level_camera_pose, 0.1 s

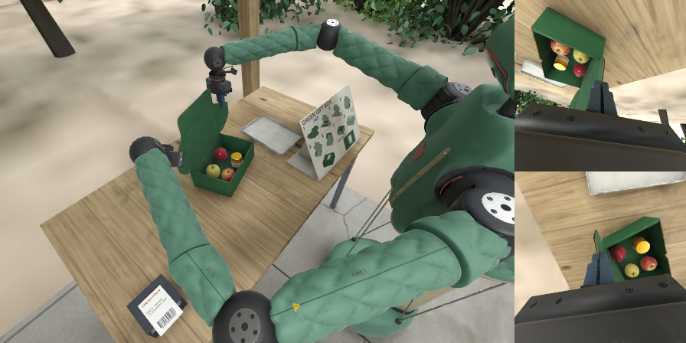R -172 600 958, 0 100 0, 80 0 -60, 2. L -300 615 598, 6 81 59, -100 0 10, 2. Base. Camera 843, -1 74 67, 100 1 0
R457650490500600500580500440002 L425654400506581559400500510002 B500500500

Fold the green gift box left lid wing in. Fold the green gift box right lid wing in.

R459650487500600501563500423000 L430654400491581558401500486000
